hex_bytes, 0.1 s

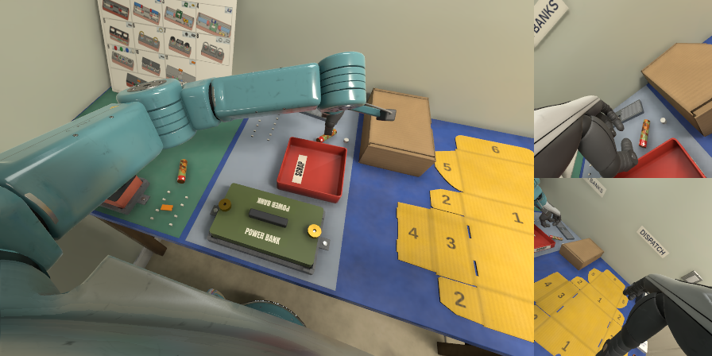R 500 157 2, 0 100 0, 31 0 95, 96, tips 15 -12 123, 21 106 124, 4 106 125. L 146 381 404, 5 100 7, -15 8 -99, 8, tips 18 -30 106, 18 -64 108, 6 -43 74. Base. Head 18 57. Camera 470, 0 84 54, 100 0 0

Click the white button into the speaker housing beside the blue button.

8008008008008008000008008008008008008008008008008D27AC8568137E07A0E98800800800800800800800800800800800800800800
